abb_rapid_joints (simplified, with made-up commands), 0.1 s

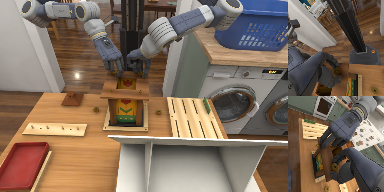R joints 56 48 -102 115 38 -63 16, 393 -52 188, 0 0 -100, 69 72 0, 30, tips 15 24 124, 23 69 125, 6 69 126, -10 40 65, -21 39 60. L joints 28 67 -90 77 104 -88 -96, 394 58 188, 0 0 -100, 81 58 0, 29, tips 15 -24 124, 24 -69 126, 6 -69 125, -10 -40 63, -21 -39 58. Torso joints 755. Base. Camera 973 46 577, -74 4 -67, 0 100 6
T_ROB_R: MoveAbsJ [56.1,47.7,-101.7,115.3,37.6,-62.7,15.9], v10, fine, tool0;
T_ROB_R: g_MoveTo 30.3;
T_ROB_R: Set_thumb [15.5,24.1,124.1];
T_ROB_R: Set_index [23.4,69.4,125.2];
T_ROB_R: Set_middle [6.3,69.3,125.7];
T_ROB_R: Set_ring [-10.0,40.2,65.0];
T_ROB_R: Set_little [-21.3,38.8,59.5];
T_ROB_L: MoveAbsJ [27.6,66.6,-90.2,77.1,103.9,-87.7,-96.4], v10, fine, tool0;
T_ROB_L: g_MoveTo 29.2;
T_ROB_L: Set_thumb [14.8,-24.4,124.0];
T_ROB_L: Set_index [23.9,-68.5,125.6];
T_ROB_L: Set_middle [6.0,-68.6,125.2];
T_ROB_L: Set_ring [-9.5,-40.3,62.8];
T_ROB_L: Set_little [-21.4,-39.2,58.2];
Set_torso [755.2];
Set_base [0.0,0.0,0.0];

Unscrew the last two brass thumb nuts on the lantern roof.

T_ROB_R: MoveAbsJ [52.2,35.3,-101.2,118.3,11.1,-79.1,42.0], v500, fine, tool0;
T_ROB_R: g_MoveTo 22.6;
T_ROB_R: Set_thumb [15.5,27.5,124.8];
T_ROB_R: Set_index [23.4,65.4,125.2];
T_ROB_R: Set_middle [6.2,65.0,125.5];
T_ROB_R: Set_ring [-10.1,40.3,66.6];
T_ROB_R: Set_little [-21.0,38.9,58.7];
T_ROB_L: MoveAbsJ [17.7,69.9,-91.7,69.5,104.5,-98.2,-116.5], v400, fine, tool0;
T_ROB_L: g_MoveTo 20.3;
T_ROB_L: Set_thumb [14.8,-27.7,124.0];
T_ROB_L: Set_index [23.9,-62.6,125.6];
T_ROB_L: Set_middle [6.0,-63.6,125.2];
T_ROB_L: Set_ring [-9.5,-40.4,65.9];
T_ROB_L: Set_little [-21.6,-39.4,59.5];
Set_base [0.1,0.1,0.0];
